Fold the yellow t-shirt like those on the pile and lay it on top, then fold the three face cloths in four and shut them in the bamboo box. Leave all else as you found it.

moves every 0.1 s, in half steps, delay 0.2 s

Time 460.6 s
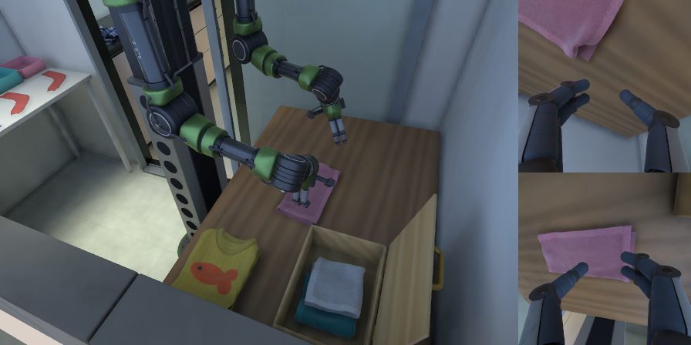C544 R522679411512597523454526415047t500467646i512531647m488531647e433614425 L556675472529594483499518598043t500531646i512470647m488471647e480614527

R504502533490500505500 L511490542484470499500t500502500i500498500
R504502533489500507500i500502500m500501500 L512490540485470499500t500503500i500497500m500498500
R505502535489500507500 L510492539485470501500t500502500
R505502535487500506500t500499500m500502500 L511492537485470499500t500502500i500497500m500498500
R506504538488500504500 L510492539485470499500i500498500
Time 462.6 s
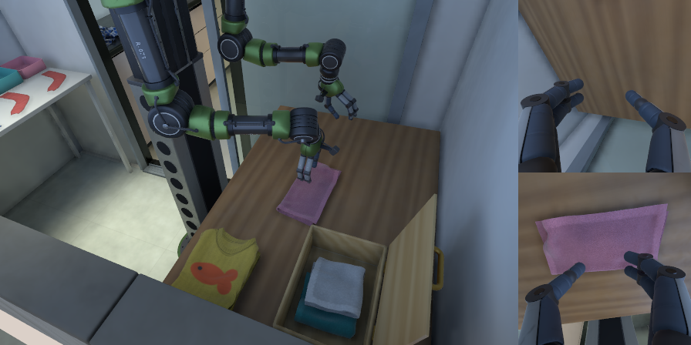C544 R526680434499600499452499412055t500463646i512536647m488536647e433614426 L563670495544587476445547569060t500539645i512462646m488462647e469613530

R503540505
R504542506t500499500i500501500m500501500
R503542505
R502540507
R500540506
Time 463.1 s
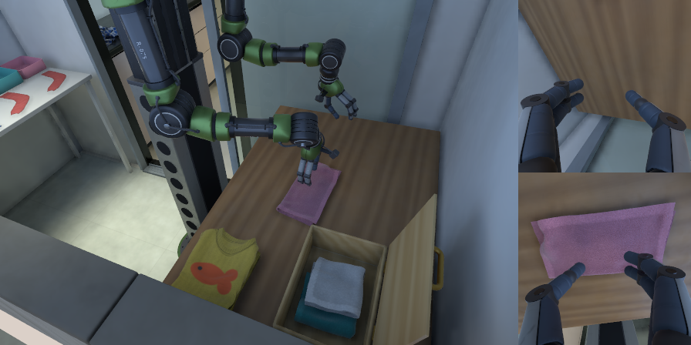C544 R527685435499600499452499412056t500463646i512536647m488536647e435614426 L563670495544586476445547569060t500539645i512462646m488462647e469613530

R501536504
R499532504
R499530502
R499526502
R499526502
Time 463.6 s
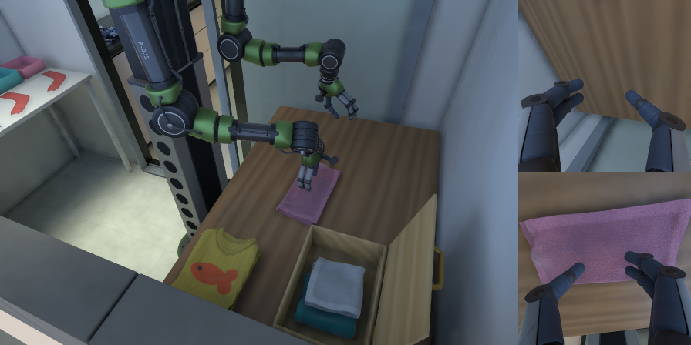C544 R527692436499600499452499412057t500462646i512536647m488537647e436614426 L563670495544587476445547569060t500539645i512462646m488462647e469613530

R500522500
R500522500
R500520500
R497518501
R497516501
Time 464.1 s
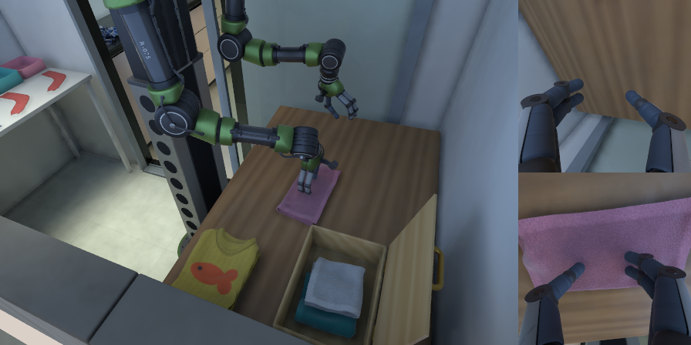C544 R527696436499600499452499412057t500462646i512536647m488537647e438614426 L563670495544587476445547569060t500539645i512462646m488462647e469613530

R497512501
R500510500
hold
hold
Ri500501499
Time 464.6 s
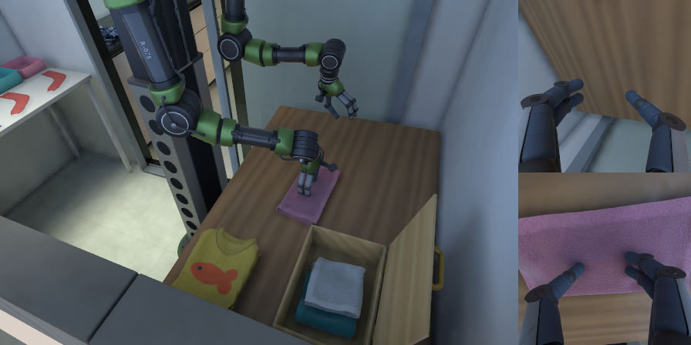C544 R527699436499600499452499412057t500462646i512536647m488537647e438614426 L563670495544587476445547569060t500539645i512462646m488462647e469613530

Rt500502499i500498499m500498500
Rt500506499i500495500m500496500
Rt500509498i500493499m500493499
Rt500508499i500493499m500493499
Rt500510498i500491499m500491499
Rt500506499
Rt500506500i500494500m500494500
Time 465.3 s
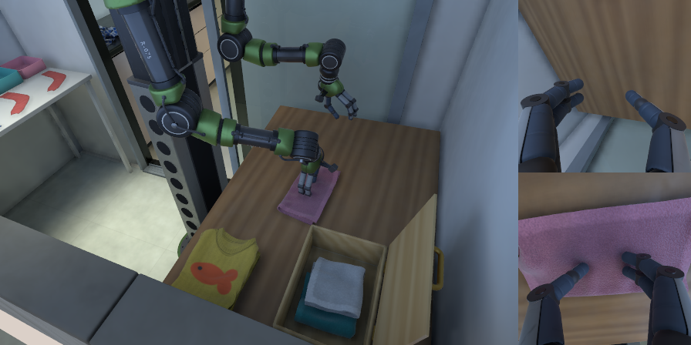C544 R527699436499600499452499412043t500471644i512530646m488531646e439614426 L563670495544587476445547569060t500539645i512462646m488462647e469613530

Rt500502501
Rt500502501
Ri500498500
Rt500503500i500497500m500498500
Rt500502500
Rt500505499i500495500m500495500
Rt500509497i500492498m500492498
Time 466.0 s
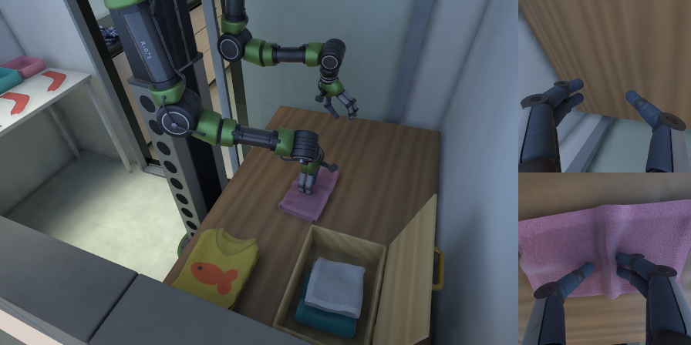C544 R527699436499600499452499412028t500478644i512523646m488524646e439614426 L563670495544587476445547569060t500539645i512462646m488462647e469613530

Rt500514495i500488497m500488497
Rt500513496i500489497m500489497
Rt500512496i500489497m500489497
Ri500492498m500492498
Ri500493498m500492498
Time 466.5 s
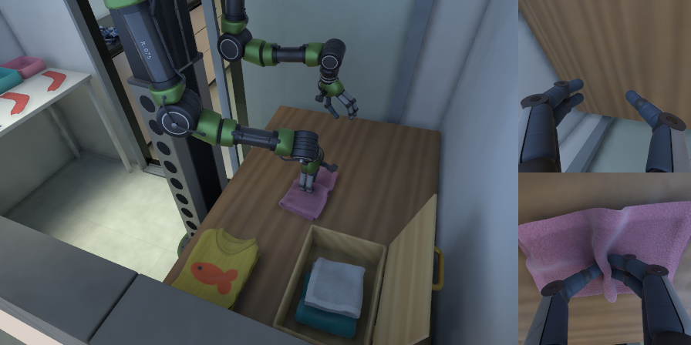C544 R527699436499600499452499412004t500491641i512511643m488513643e439614426 L563670495544587476445547569060t500539645i512462646m488462647e469613530

Rt500506498
Rt500512495i500490496m500489496
Ri500489496m500489496
Rt500514493i500488495m500487495
Rt500515493i500487495
Rm500487495
Ri500487495
Rt500515492m500486494
Rt500516492i500486494
hold
hold
Rm500486494
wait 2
R498496499
R498486499
R498476499
R499470497500498500500
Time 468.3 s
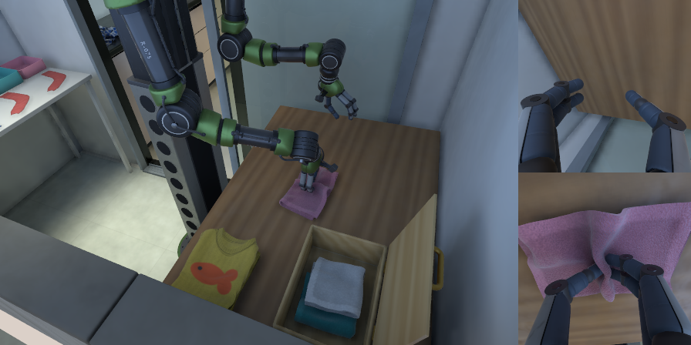C544 R527698436499600499452499412000t500492642i512509644m488510644e438614426 L563670495544587476445547569060t500539645i512462646m488462647e469613530

R499466497
R499462497i500486494m500486494
R499460497
R499456496
R499454496
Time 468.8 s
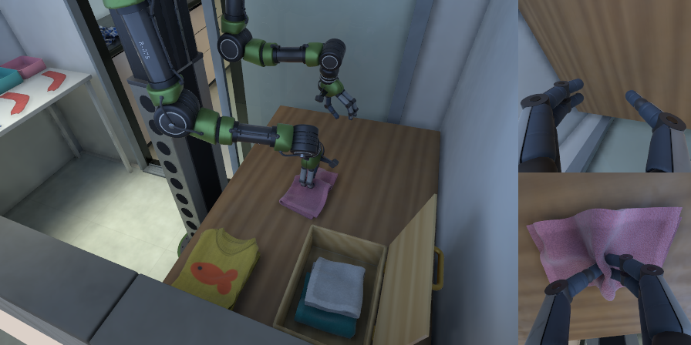C544 R527692436499600499453499412000t500492642i512509644m488510644e436614426 L563670495544587476445547569060t500539645i512462646m488462647e469613530

R499452496
R499452496
R499452496m500486494
R499450496
R499450497499498502500
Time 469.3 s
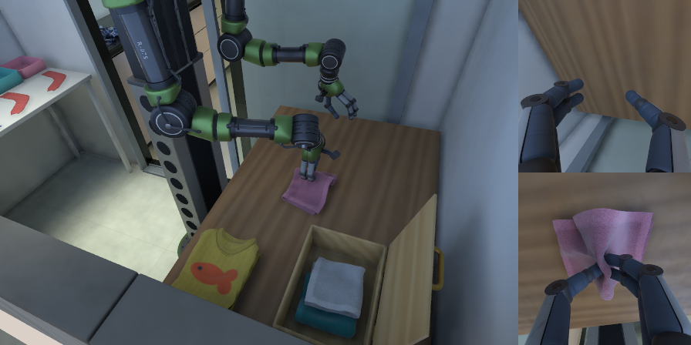C544 R527683435499600499453499412000t500492642i512509644m488510645e434614426 L563670495544587476445547569060t500539645i512462646m488462647e469613530

R499450497i500486494
R499450496
R499452496
R499454496t500517491
R499456497
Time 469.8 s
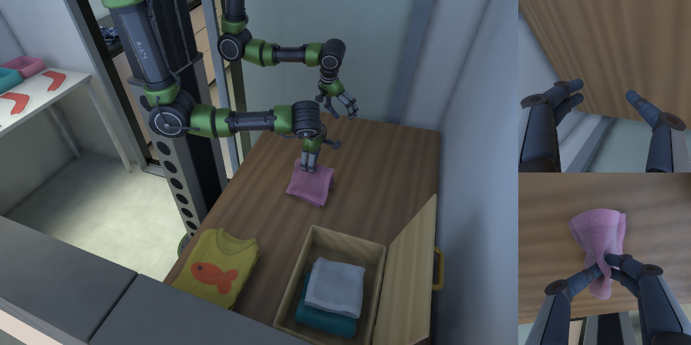C544 R527673434499600499454499411000t500492642i512509644m488510645e434614426 L563670495544587476445547569060t500539645i512462646m488462647e469613530

R499458497i500485494m500486494
R499460497
R499464497
R499466497t500517491i500485493
R499472497
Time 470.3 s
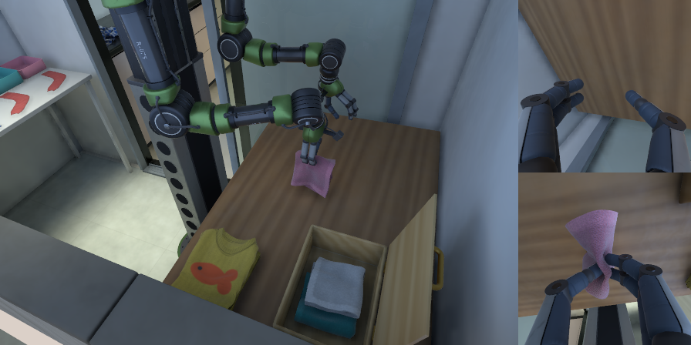C544 R527665433499600499454499411000t500492642i512508645m488509645e434614426 L563670495544587476445547569060t500539645i512462646m488462647e469613530

R500480500
hold
R500496500m500486493
hold
hold
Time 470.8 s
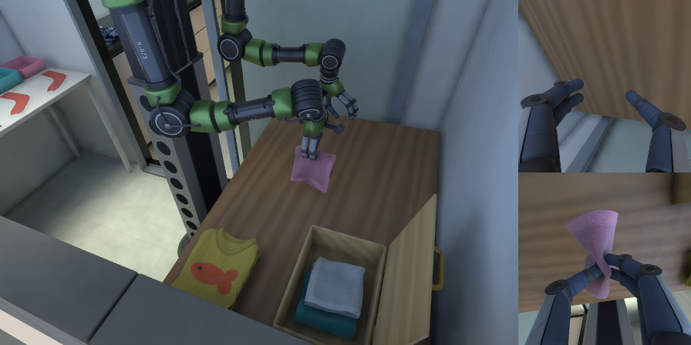C544 R527660433499600499454498411000t500492642i512508645m488509645e435614426 L563670495544587476445547569060t500539645i512462646m488462647e469613530

hold
hold
hold
hold
hold
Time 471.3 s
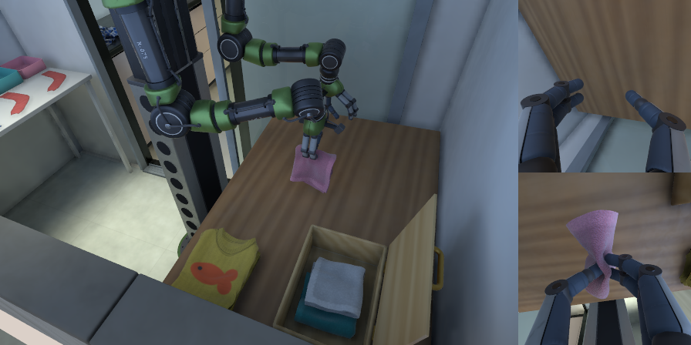C544 R528660433499600499454498411000t500492642i512508645m488509645e435614426 L563670495544587476445547569060t500539645i512462646m488462647e469613530

hold
hold
hold
hold
hold
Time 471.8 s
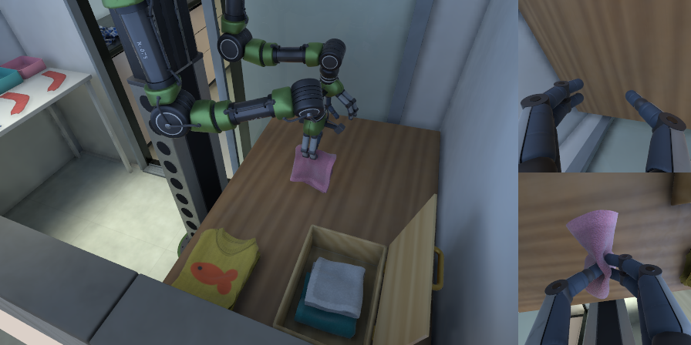C544 R528660433499600499454498411000t500492642i512508645m488509645e435614426 L563670495544587476445547569060t500539645i512462646m488462647e469613530

hold
hold
hold
hold
hold
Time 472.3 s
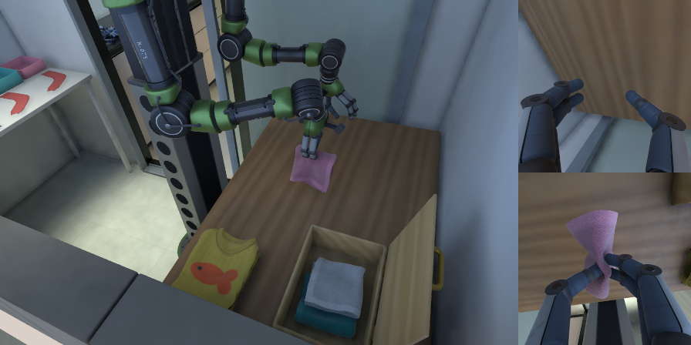C544 R528660433499600499454498411000t500492642i512508645m488509645e435614426 L563670495544587476445547569060t500539645i512462646m488462647e469613530

hold
hold
hold
hold
hold
